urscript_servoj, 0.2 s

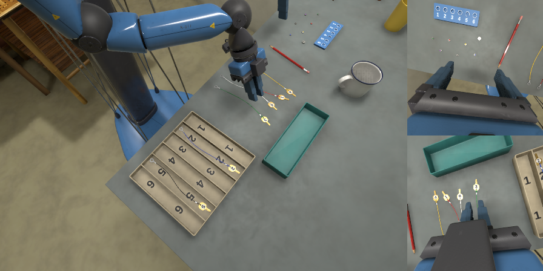R joints -47 13 79 -26 -77 60, 482 82 69, 48 -9 -87, -18 -98 1, 16. L joints 33 -3 111 2 -94 144, 407 418 120, 22 11 -97, -4 -99 -12, 94. Torso joints 773. Camera 598 -304 625, -26 31 -91, 80 59 -3
servoj([-0.8263, 0.2195, 1.3805, -0.4453, -1.3359, 1.0522]) # right
rq_move(213) # right
servoj([0.5706, -0.0564, 1.9427, 0.0281, -1.6415, 2.5214]) # left
rq_move(0) # left
set_torso([0.773])

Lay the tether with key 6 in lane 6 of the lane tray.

servoj([-0.8741, 0.3385, 1.1838, -0.4678, -1.3052, 1.1675]) # right
